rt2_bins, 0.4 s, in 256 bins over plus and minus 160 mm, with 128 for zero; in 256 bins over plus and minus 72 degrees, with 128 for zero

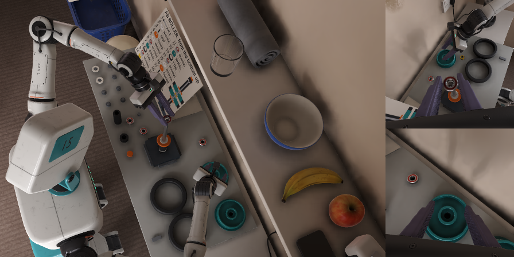R 630 -66 90, 51 34 -79, 56 -83 0, 67. L 461 125 365, 36 -50 -79, -82 -57 0, 34. Base. Camera 186 -373 1586, 26 32 -91, 92 -38 13

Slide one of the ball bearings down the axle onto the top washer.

0 128 128 128 128 128 128 121 129 128 96 128 128 128 207 128 128 128
